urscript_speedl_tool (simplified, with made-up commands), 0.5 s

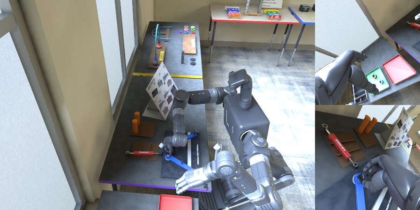R 72 1224 1044, -1 100 0, -36 0 93, 24, tips 11 27 124, 26 65 125, 6 68 126, -10 43 56, -22 41 51. L 150 941 601, 0 100 0, 99 0 -10, 96, tips 15 12 123, 21 -106 124, 4 -106 125, -13 -107 122, -28 -104 102. Base. Camera 1313, 0 63 77, 100 0 0

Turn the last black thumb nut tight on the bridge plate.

right: speedl(in_tool([0.000, 0.001, -0.002, -0.01, 0.01, 0.15]), a=5)
right: rq_move(230)
right: set_thumb([0.005, 0.002, 0.000])
right: set_index([0.000, 0.000, 0.000])
right: set_middle([0.000, 0.000, 0.000])
right: set_ring([0.000, 0.000, 0.000])
right: set_little([0.000, 0.000, 0.000])
left: speedl(in_tool([0.000, 0.000, 0.000, 0.00, 0.00, 0.00]), a=5)
left: rq_move(0)
left: set_thumb([0.000, 0.000, 0.000])
left: set_index([0.000, 0.000, 0.000])
left: set_middle([0.000, 0.000, 0.000])
left: set_ring([0.000, 0.000, 0.000])
left: set_little([0.000, 0.000, 0.000])
set_base([0.000, 0.000, 0.000])
